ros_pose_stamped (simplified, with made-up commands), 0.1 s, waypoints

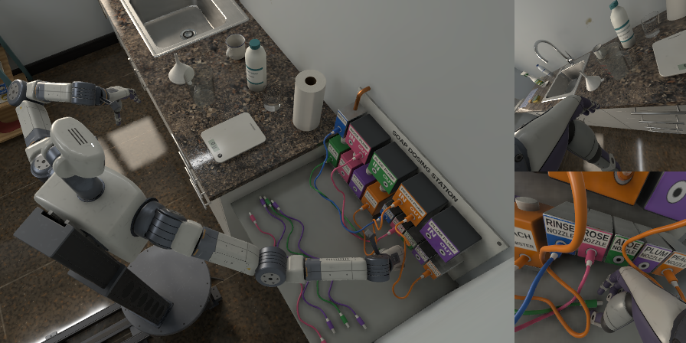R 409 -839 37, 25 23 -94, 68 -73 0, 19, tips 15 23 124, 15 70 125, 6 43 75, -10 40 67, -21 39 60. L 402 198 272, 0 0 -100, -100 0 0, 96, tips 15 12 123, 21 -106 124, 4 -106 125, -13 -107 122, -28 -104 102. Base. Camera -152 -688 1375, 42 26 -87, 47 -88 -4
right_pose: {position: {x: 0.4086, y: -0.8393, z: 0.0366}, orientation: {x: -0.918, y: -0.359, z: -0.160, w: 0.063}}
right_gripper: {position: 0.0186}
right_thumb: {thumb_x: 0.0150, thumb_y: 0.0230, thumb_z: 0.1243}
right_index: {index_x: 0.0152, index_y: 0.0700, index_z: 0.1254}
right_middle: {middle_x: 0.0060, middle_y: 0.0433, middle_z: 0.0746}
right_ring: {ring_x: -0.0097, ring_y: 0.0398, ring_z: 0.0665}
right_little: {little_x: -0.0210, little_y: 0.0393, little_z: 0.0595}
left_pose: {position: {x: 0.4018, y: 0.1984, z: 0.2717}, orientation: {x: 0.707, y: -0.707, z: 0.000, w: 0.000}}
left_gripper: {position: 0.0960}
left_thumb: {thumb_x: 0.0151, thumb_y: 0.0120, thumb_z: 0.1231}
left_index: {index_x: 0.0211, index_y: -0.1057, index_z: 0.1242}
left_middle: {middle_x: 0.0040, middle_y: -0.1062, middle_z: 0.1253}
left_ring: {ring_x: -0.0125, ring_y: -0.1069, ring_z: 0.1215}
left_little: {little_x: -0.0281, little_y: -0.1044, little_z: 0.1022}
base: {forward: 0.0000, left: 0.0000, turn_left: 0.000}

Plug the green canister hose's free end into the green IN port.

right_pose: {position: {x: 0.4139, y: -0.8365, z: 0.0246}, orientation: {x: -0.918, y: -0.359, z: -0.160, w: 0.063}}
right_gripper: {position: 0.0182}
right_thumb: {thumb_x: 0.0152, thumb_y: 0.0230, thumb_z: 0.1242}
right_index: {index_x: 0.0151, index_y: 0.0700, index_z: 0.1254}
right_middle: {middle_x: 0.0059, middle_y: 0.0432, middle_z: 0.0746}
right_ring: {ring_x: -0.0099, ring_y: 0.0402, ring_z: 0.0659}
right_little: {little_x: -0.0208, little_y: 0.0393, little_z: 0.0595}
left_pose: {position: {x: 0.4020, y: 0.1976, z: 0.2708}, orientation: {x: 0.707, y: -0.707, z: 0.000, w: 0.001}}
base: {forward: 0.0004, left: -0.0002, turn_left: 0.001}
